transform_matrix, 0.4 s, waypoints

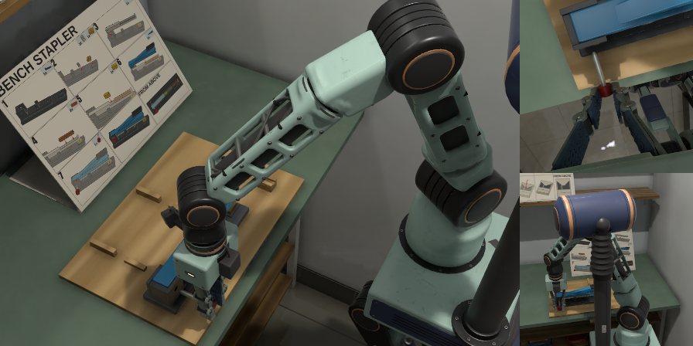R 327 290 918, 0 0 -100, 2 -100 0, 20. Camera -35 766 1909, 33 -58 -74, -87 -49 0
matrix: 1.000 0.016 0.000 0.327 0.016 -1.000 -0.003 0.290 0.000 0.003 -1.000 0.918; gripper: 0.020

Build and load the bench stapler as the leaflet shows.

matrix: 1.000 0.017 0.003 0.343 0.017 -1.000 -0.002 0.289 0.003 0.002 -1.000 0.918; gripper: 0.000
